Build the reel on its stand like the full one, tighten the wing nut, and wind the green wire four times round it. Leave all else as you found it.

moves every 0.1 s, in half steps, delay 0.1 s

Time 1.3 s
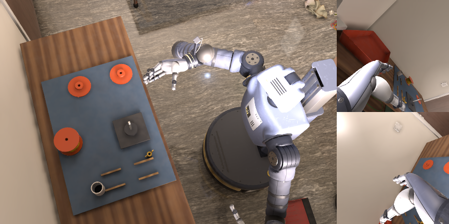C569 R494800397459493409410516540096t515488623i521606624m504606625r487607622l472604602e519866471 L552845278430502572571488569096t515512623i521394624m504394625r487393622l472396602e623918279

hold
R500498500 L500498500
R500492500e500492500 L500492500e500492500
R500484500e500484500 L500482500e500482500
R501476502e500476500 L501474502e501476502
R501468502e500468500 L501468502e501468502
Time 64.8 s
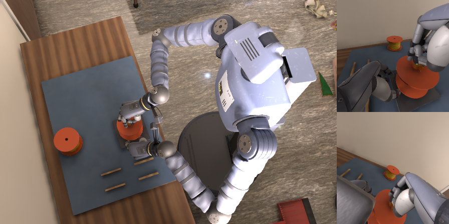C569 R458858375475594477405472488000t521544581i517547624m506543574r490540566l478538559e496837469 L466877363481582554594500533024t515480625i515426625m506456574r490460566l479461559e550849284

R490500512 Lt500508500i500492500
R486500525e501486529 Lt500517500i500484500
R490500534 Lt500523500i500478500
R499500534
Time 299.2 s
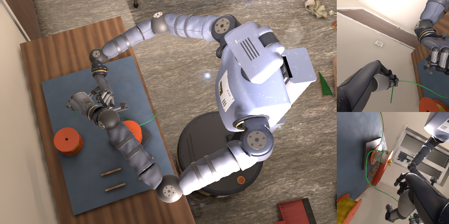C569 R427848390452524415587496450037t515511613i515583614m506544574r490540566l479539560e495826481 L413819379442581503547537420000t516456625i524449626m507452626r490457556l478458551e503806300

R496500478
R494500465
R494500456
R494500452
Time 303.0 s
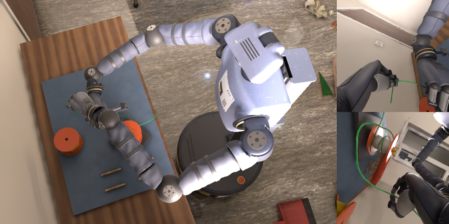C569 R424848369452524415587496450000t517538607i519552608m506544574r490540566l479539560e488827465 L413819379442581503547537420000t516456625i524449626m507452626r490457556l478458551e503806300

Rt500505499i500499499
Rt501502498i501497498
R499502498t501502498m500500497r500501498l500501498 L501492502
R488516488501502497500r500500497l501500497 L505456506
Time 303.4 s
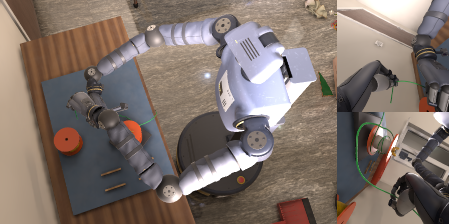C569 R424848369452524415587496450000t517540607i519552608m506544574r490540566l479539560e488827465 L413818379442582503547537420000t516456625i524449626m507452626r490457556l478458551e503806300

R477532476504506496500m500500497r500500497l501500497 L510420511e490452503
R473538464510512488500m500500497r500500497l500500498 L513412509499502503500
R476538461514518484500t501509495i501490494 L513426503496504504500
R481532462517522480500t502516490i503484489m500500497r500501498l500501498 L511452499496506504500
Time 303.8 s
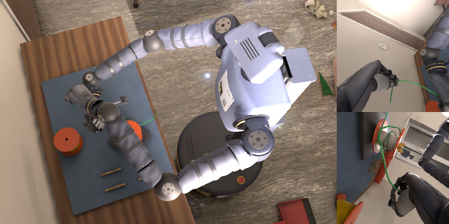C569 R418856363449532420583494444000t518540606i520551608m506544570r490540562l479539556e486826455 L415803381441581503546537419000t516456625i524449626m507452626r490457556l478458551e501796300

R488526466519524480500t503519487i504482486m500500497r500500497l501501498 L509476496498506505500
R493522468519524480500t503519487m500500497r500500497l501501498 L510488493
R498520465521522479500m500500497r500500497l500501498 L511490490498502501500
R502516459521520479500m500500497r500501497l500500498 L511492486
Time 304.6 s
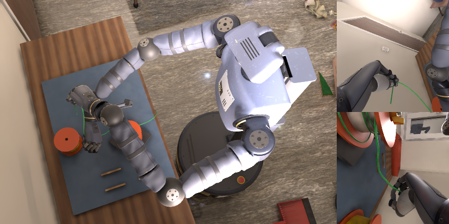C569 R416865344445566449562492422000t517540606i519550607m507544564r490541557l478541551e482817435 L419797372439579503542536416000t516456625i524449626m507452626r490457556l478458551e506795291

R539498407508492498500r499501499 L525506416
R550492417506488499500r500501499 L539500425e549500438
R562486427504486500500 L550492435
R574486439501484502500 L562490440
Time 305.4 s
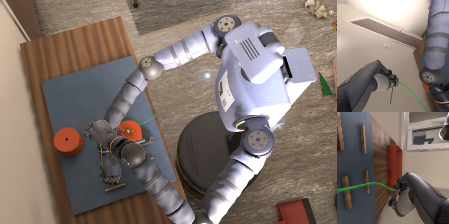C569 R444862313456569443577497436000t517540606i519550607m507545563r490543556l478542551e484813421 L441795341438578504541537417000t516456625i524449626m507452626r490457556l478458551e532797265

R598490491494478505500e489496532 L581492469
R598492505492478506500 L582496477
R597496515492478506500 L582502482499500498500
R595500525490476507500 L581504484
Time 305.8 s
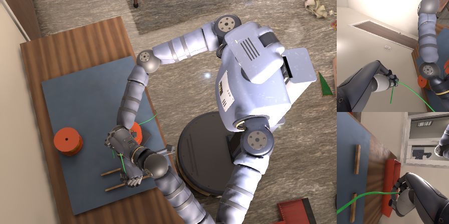C569 R466860312462564433586499449000t517540606i519550607m507545563r490543556l478542551e482813430 L459794335437578504540537416000t516456625i524449626m507452626r490457556l478458551e548795257

R588502530489478505500 L576506487
R553500521493486504500 L547504492
R517500507
L498502501
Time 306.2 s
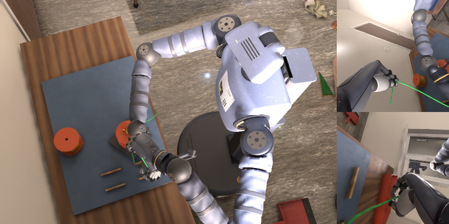C569 R481860316468558425592500461000t517540606i519550607m507545563r490543556l478542551e481815436 L472795332438578504541537416000t516456625i524449626m507452626r490457556l478458551e559794253

L496502500
hold
hold
R502498499 L503498501
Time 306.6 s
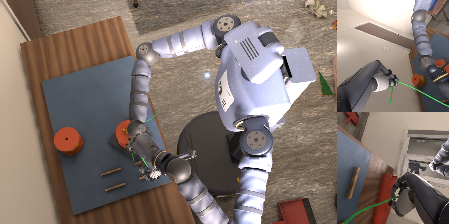C569 R481860316469559425592499461000t517540606i519550607m507545563r490543556l478542551e482815436 L472795332438578504541536416000t516456625i524449626m507452626r490457556l478458551e559794254

L502498499
hold
hold
hold
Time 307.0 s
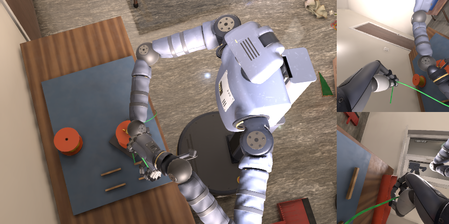C569 R481860316469559425592499461000t517540606i519550607m507545563r490543556l478542551e482815436 L472795332438578504541536416000t516456625i524449626m507452626r490457556l478458551e559793253

hold
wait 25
R537500524495492503500 L533504499500498500500t501477490i497512495m498510494
R573502549487482506500 L562510498t500493497i500500499m500497499r500502502l501501502
R582504567483478506500 L569512508t499516500i501481501m501478500r500504505l501501503
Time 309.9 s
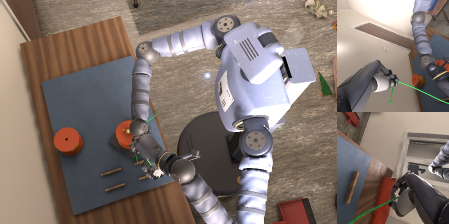C569 R489860321473555421594500467000t517540606i519550607m507545563r490543556l478542551e482817442 L478796331438578503542536417000t517455625i525448626m508452626r490457556l478458551e566792252

R576504572482480504500 L554512515501500497500t498531500i500472500m499468500r500501506l501502507
R563504578482482504500 L521506503504506494500t498532500i499473499m499469500r500501505l501502506
R551506584484482504500 L492494484505514491500t499523498
R542506589483484502500 L476484469507522488500t499512498r500500502l500501502
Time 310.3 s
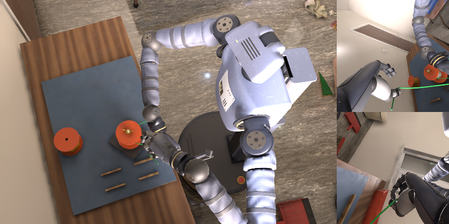C569 R504861338483543411598500481000t517540606i519550607m507545563r490543556l478542551e488827461 L484797332441581508539536415050t517485625i524420626m507419625r490460563l479461558e573790252

R535504592483486502500 L472476462509528487500m500499500r500500502l500500502
R522506598482488500500 L472468458511530486500t495504499r500500502e465502502
R511510604484492499500 L472464456511530486500t490502499r500500502e452506506
R498510604483496497500 L472464456508532485500t491500500e436512510
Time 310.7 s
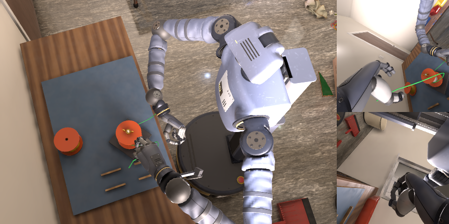C569 R509861359491531405599500490000t517540606i519550607m507545563r490543556l478542551e500833482 L479792324454585526524540412058t516491623i524418625m506418625r490460565l479461560e566792252

R484504599483496497500 L472474461508532485500t499498501e428510513
R471502595486498498500 L469476460510532484500t501497501
R458502590487500497500t503516490i503487490m500501498r500501499l500501499 L470478461510530484500
R446502585489504496500t502511493i502491493m500501497r500501498l500501498 L476480469507524488500
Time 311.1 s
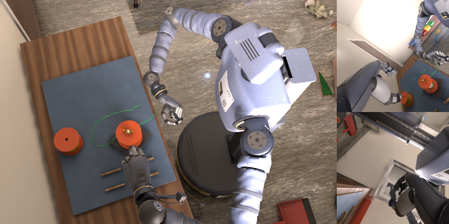C569 R504861380492521402600497492000t517540606i519550607m507545563r490543556l478542551e512832498 L473786316473587542507545411056t515489624i524418625m507418625r490460566l479461560e550794256

R438502578492506497500t502507495i502495495 L485486478505516491500
R430500570494508496500t501502498i501499498m500501498r500501498l500501498 L493492490502508495500
R423500561496510496500t500500499i500501500m500500501r499500500l500500501
R418502550498512496500t500499499m500499504r500499503l501498503
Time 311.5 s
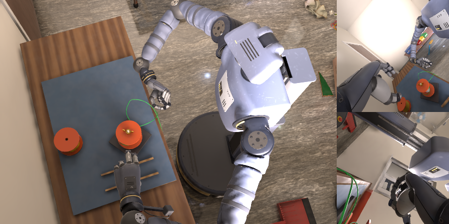C569 R489861396487516402599494486000t517540606i520551607m507546560r490544554l478543549e516829504 L471784313480586546502547412055t515488624i524418625m507418625r490460566l479461560e544794258

R412500539498514496500m500498506r500498505l501498504
R407500528500516496500m500498505l501498504e481492485
R404500518504518496500t501504498i501497498m500499504r500499503l501499503
R404502505506520495500t502512494i502490493
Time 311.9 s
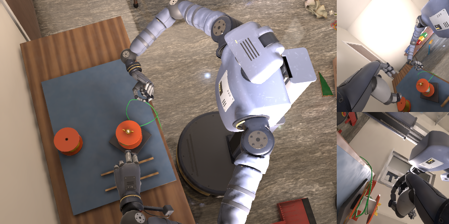C569 R468861403476517404596491475000t517539605i520551607m507544566r490542559l478541554e512827501 L471784313480587546502547412055t515488624i524418625m507418625r490460566l479461560e544793258

R405504493506522495500t503518488i503485487m500500499r500501500l501500500
R405502484508524494500t503514492i503488491m500500497r500501497l500501498
R406502477512526492500t502508495i502493495
R411502464513526491500t501503498i501497498m500500497l500501498
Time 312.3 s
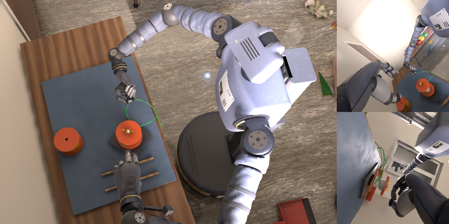C569 R446862400461524411590488458000t517541604i519551606m507544565r490542557l478541552e505828493 L471784313480587546502547412055t515488624i524418625m507418625r490460566l479461560e544793258

R416504452513528491500t501498500i501501500m500500497r500501498l500501498
R422504442515528490500i501502500m500501499l500500499
R429504433519528488500m500500502r500500501l500499501
R439504421520528486500m500500504r500499503l501499503
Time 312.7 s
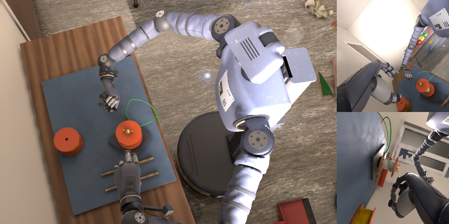C569 R428863389447538424578487439000t517539605i520552607m507545563r490543556l478541551e496827482 L471784313480587546502547412055t515488624i524418625m507418625r490460566l479461560e544793258

R449504420518526487500t501507496i501494496m500499504r500499504l501499503
R471502450512516492500t502514491i502487491m500500502r500499502
Rt503517489i503484489m500500499r499500499l500500499
Rt502512493i501489493m500500497r499501497l500501498 L501500502
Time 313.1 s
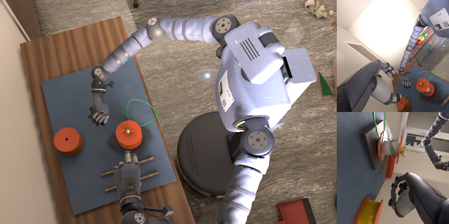C569 R420864378442548435569488429000t517541603i520551606m507544566r490542559l479541554e490824473 L471784312480587546502547412055t515488624i524418625m507418625r490460566l479461560e544793258

Rt502507496i502493496m500500497
Rt501502499i501497499m500500497r500501498l500501498
Rt501498501i501502501m500500497r500501498l500501498
R501502497t501498501m500501499r500500499l500500499
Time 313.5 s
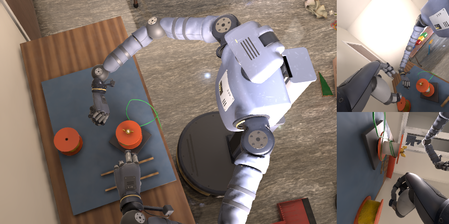C569 R421864378441548435569488429000t517540604i520551607m507544562r490543556l478542551e490824473 L471784313480587546502547412055t515488624i524418625m507418625r490460566l479461560e544793258

R501504497m500500502r500499502l501499501 L499502498
Rt501502498i501497498m500500505r500499503l501498503
R500500500t502511494i502490493r500499503l501499503
Rt503517489i503485488m500500501r500500501l500500501
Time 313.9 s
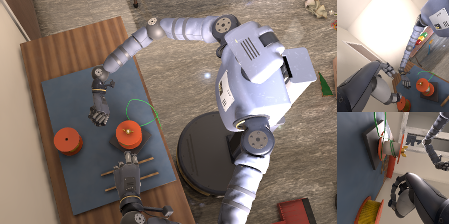C569 R421865378441548435569488429000t517540604i520551606m507544566r490542558l479540553e490824473 L471785312480587546502547412055t515488624i524418625m507418625r490460566l479461560e544793258

Rt502514491i503487491m500501497r500501498l500501498
Rt503513493i503489494m500500498r500500498l500500498
Rt502503504i500505510m499496508r500500499l500500499
Rt499480519i499526521m498506539r500500502l500500501
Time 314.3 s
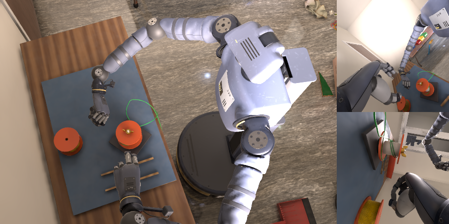C569 R421865378441548434569488429000t517541605i519551608m507543566r490542557l478541552e490824473 L471785312480587546502547412055t515488624i524418625m507418625r490460566l479461560e544793258

Rt498455520i502550518m497540558r500499502l500500502
Rt497447512i505548507m500557550r500500505l501499505
Rt499463501m501552524r500499504l500499503
Rt499483496i504512496l501498504
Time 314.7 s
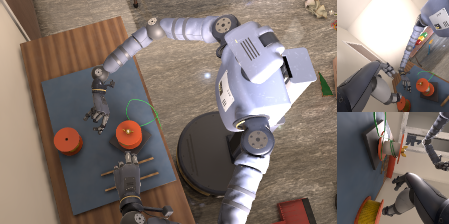C569 R421865378441548434569488429090t515492624i523602625m505592626r490542562l478540556e490824473 L471785312480587546502547412055t515488624i524418625m507418625r490460566l479461560e544793258

Rm501515499r500500502l501499503
Rr500500502
R504498507504496500500t500510502i500493501m500491500r500499503l500500502
R512492519509492500500t500517502i500490501m500489500
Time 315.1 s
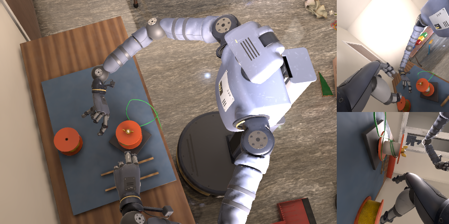C569 R421865378442549434570489430096t515488623i524602626m506603626r490541564l479539559e490824473 L471785312480587546502547412055t515488624i524418625m507418625r490460566l479461560e544793258

R522486531514486502500t500517502m500489500r500499502
R531480545521480503500t500513500i500496498m500489499
R536478554526476503500t500511500i500494499m500488500
R536478556528474502500t500512500i500491499m500488500
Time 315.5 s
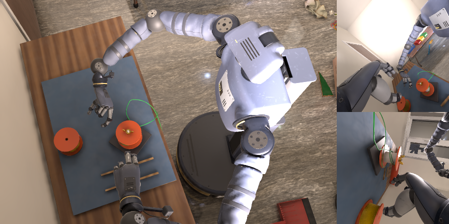C569 R427861388450557435579500439067t515507624i524591626m506587625r490540566l478539559e489815481 L471784313480587546502547412055t515488624i524418625m507418625r490460566l479461560e544793258

R538478555528474502500t500512500i500489500m500488500
R537478553528476502500t500510500i500489500m500488500
R536476554526476503500t501508500i500488500m500495500
R536476554526474503500t500502500i500490500m500495500
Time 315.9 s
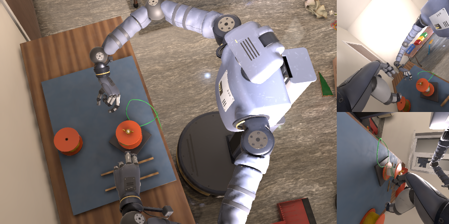C569 R436856400460569440589513456040t515520625i524577626m506573625r490540566l478539559e490805488 L471785312480587546502547412055t515488624i524418625m507418625r490460566l479461560e544793258

R537478553528474502500t500502500i500494500e503454519
R536478551527474500500t500502500i500499500
R537480548528476502500t501510498i499496499m500494498r500500498l501501499
R538484541528476502500t500502500i500498500m500499500r500501500l501500500
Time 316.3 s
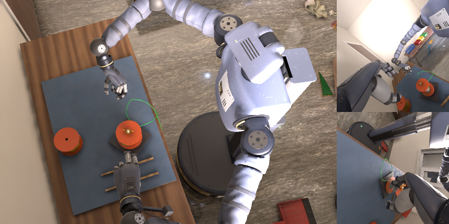C569 R445852412470580449595521478032t515524624i524571625m506570625r490540566l479539559e491796492 L471785312480587546502547412055t515488624i524418625m507418625r490460566l479461560e544793258

R537490531528474502500t500499500i500499500m500501500r500500501
R538496519528474502500r500500501l500500501
R539506503526474503500
R540514491526476503500
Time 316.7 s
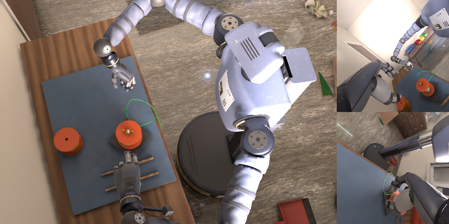C569 R454852417477589461597526502033t515523624i524570625m506571625r490540566l479539560e490792491 L471784313480587546502547412055t515488624i524418625m507418625r490460566l479461560e544793258

R541518484528476502500
R541520480528476502500
R540522478526476503500
R541522480526474503500
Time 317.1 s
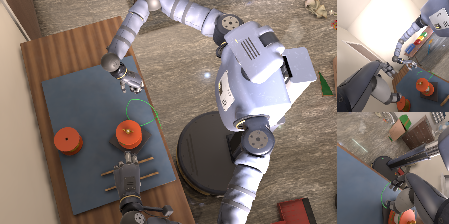C569 R463857413481595476594525524033t515523624i524570625m506571625r490540566l479539560e485790482 L471785312480587546502547412055t515488624i524418625m507418625r490460566l479461560e544793258

R541522480528474502500
R543522479528476502500
R543522479526476503500e479494439
R543522479526476503500
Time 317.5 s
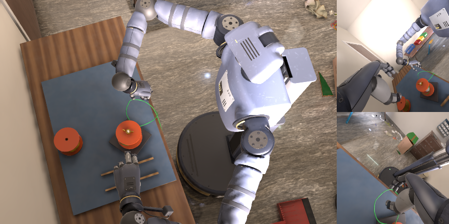C569 R472862409482598493586519547033t515523624i524570625m506571625r490540566l479539560e480789469 L471785312480587546502547412055t515488624i524418625m507418625r490460566l479461560e544793258

R541522480526476503500
R544522481526476503500
R544522481526476503500
R543524479526476503500
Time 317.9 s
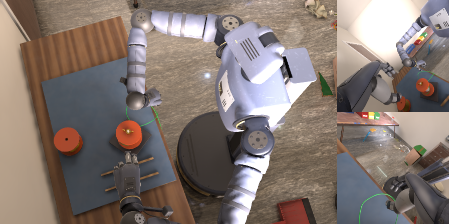C569 R482867405480597509575510565033t515523624i524570625m506571625r490540566l479539560e477791454 L471784313480587546502547412055t515488624i524418625m507418625r490460566l479461560e544793258

R538522481523478502500
R529516486518482500500
R519508493512490501500
R508504498
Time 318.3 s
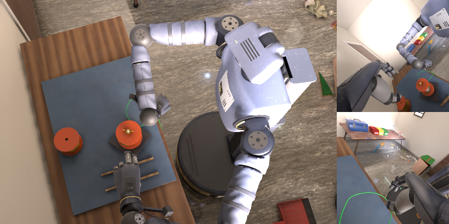C569 R488870402477595520566500575033t515523624i524570625m506571625r490540566l479539560e477794441 L471785312480587546502547412055t515488624i524418625m507418625r490460566l479461560e544793258

hold
hold
hold
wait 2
R501498502
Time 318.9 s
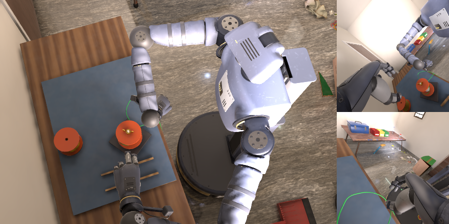C569 R488871402477595520566500575033t515523624i524570625m506571625r490540566l479539560e477794441 L471785312480587546502547412055t515488624i524418625m507418625r490460566l479461560e544793258

hold
hold
hold
R500508496504506503500
R501520493507514505500
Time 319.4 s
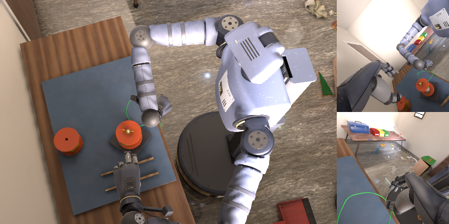C569 R488871402476595521567500575033t515523624i524570625m506571625r490540566l479539560e477794440 L471784312480587546502547412055t515488624i524418625m507418625r490460566l479461560e544793258

R502532490510520511500
R503538487512524512500
R501538493509520509500
R498534501505514506500
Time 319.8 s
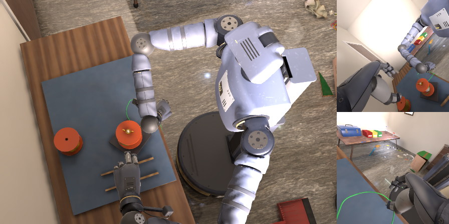C569 R488878400474591532577499563033t515523624i524570625m506571625r490540566l479539560e478800434 L471785312480587546502547412055t515488624i524418625m507418625r490460566l479461560e544793258

R495530507
R494528510
R493522508500500500500
R496514506
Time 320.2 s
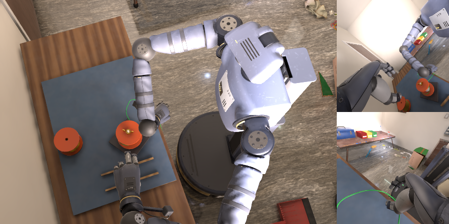C569 R487884402474590535580500560033t515523624i524570625m506571625r490540566l479539560e479804434 L471784313480587546502547412055t515488624i524418625m507418625r490460566l479461560e544793258

R499508503
hold
hold
hold
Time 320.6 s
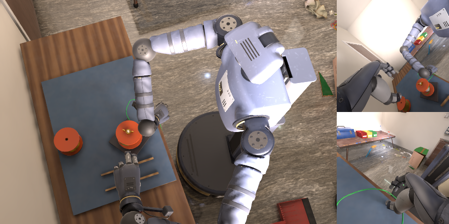C569 R487886403474590535580500560033t515523624i524570625m506571625r490540566l479539560e479805434 L471784312480587546502547412055t515488624i524418625m507418625r490460566l479461560e544793258

Rt500505500i500495500m500495500
R498502501
Rt500505500i500495500
Rt500504500i500495500m500495500
Rt500504500i500495500
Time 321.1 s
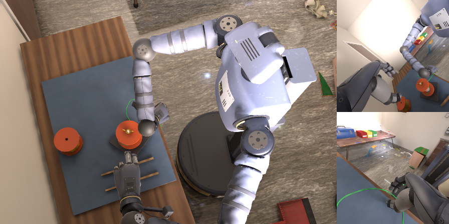C569 R487886403474590535580500560023t515527624i524565625m506565625r490540566l479539560e479805434 L471784312480587546502547412055t515488624i524418625m507418625r490460566l479461560e544793258

Rt500504500i500495500m500495500
Rt499505500i500494500m500495500
Rt499505500i500495500m500495500
Rt499505500i500494500m500495500
